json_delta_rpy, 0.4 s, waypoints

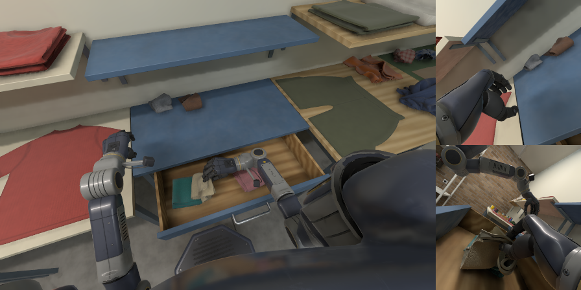R 365 -59 782, 5 74 -67, 5 67 74, 4, tips 22 33 125, 21 54 126, 8 51 126, -13 47 121, -28 49 109. L 511 177 932, 47 0 -89, -89 1 -47, 41, tips 15 -19 125, 21 -74 125, 4 -75 125, -12 -75 122, -28 -77 110. Base. Head -18 56. Camera 100 -22 1431, 53 -17 -83, -31 -95 0

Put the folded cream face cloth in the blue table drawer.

{"right": {"position": {"x": -0.5, "y": -6.9, "z": -6.8}, "rotation": {"roll": -1.0, "pitch": 0.1, "yaw": -0.9}, "grip": 0.00, "thumb": {"thumb_x": -1.5, "thumb_y": 41.2, "thumb_z": -21.5}, "index": {"index_x": -2.0, "index_y": -25.5, "index_z": -12.5}, "middle": {"middle_x": -3.6, "middle_y": -12.3, "middle_z": -6.8}, "ring": {"ring_x": 0.1, "ring_y": 0.6, "ring_z": -0.2}, "little": {"little_x": 0.1, "little_y": 0.2, "little_z": -0.1}}, "left": {"position": {"x": -0.1, "y": -0.2, "z": 0.1}, "rotation": {"roll": 0.1, "pitch": -0.3, "yaw": 0.0}, "grip": 0.43, "thumb": {"thumb_x": 0.1, "thumb_y": 0.7, "thumb_z": 0.0}, "index": {"index_x": 0.0, "index_y": 0.1, "index_z": 0.0}, "middle": {"middle_x": 0.0, "middle_y": 0.1, "middle_z": 0.0}, "ring": {"ring_x": 0.0, "ring_y": -0.2, "ring_z": 0.0}, "little": {"little_x": 0.1, "little_y": -0.1, "little_z": 0.0}}, "base": {"forward": -0.2, "left": 0.4, "turn_left": 0.0}, "head": {"pan": 0.1, "tilt": -0.1}}
